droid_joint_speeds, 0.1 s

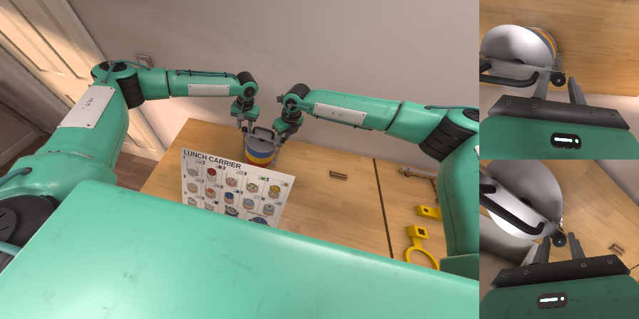R joints 85 22 -100 88 -94 78 -154, 610 -52 198, 0 0 -100, 67 -75 0, 36. L joints 85 29 -99 87 86 -78 -128, 635 124 199, -1 0 -100, 13 99 0, 37. Torso joints 842. Base. Camera 126 18 739, 52 13 -84, 25 -97 0

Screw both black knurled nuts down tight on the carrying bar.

[0.01, 0.01, 0.00, 0.02, -0.02, -0.02, -0.17, 0.67, -0.01, 0.00, 0.03, -0.04, 0.03, -0.02, 0.21, 0.67, -0.003, 0.000, 0.000, 0.00]
